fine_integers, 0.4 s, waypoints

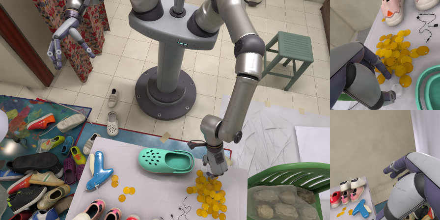R 531 -246 955, 57 60 -56, 81 -54 24, 106, tips 16 -12 136, 28 115 137, 5 116 138, -18 116 134. L 691 365 686, 0 -4 -100, -72 -69 3, 8, tips 17 -28 137, 24 -69 138, 5 -37 99, -11 -31 89. Camera 904 178 1571, -42 -8 -90, -31 95 7
53073,-24571,95535,-21937,-13608,-13256,10560,1639,-1215,13572,2838,11469,13733,550,11575,13786,-1762,11578,13387,69074,36512,68641,28578,-12119,177,803,1686,-2841,13660,2407,-6936,13781,550,-3654,9868,-1087,-3057,8868

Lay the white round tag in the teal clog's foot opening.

53076,-24556,95543,-21931,-13611,-13258,10560,1639,-1213,13573,2838,11469,13733,550,11575,13786,-1762,11577,13388,68729,36616,66235,28619,-12156,309,706,1629,-3042,13693,2409,-7160,13785,550,-3677,9823,-1088,-3039,8817
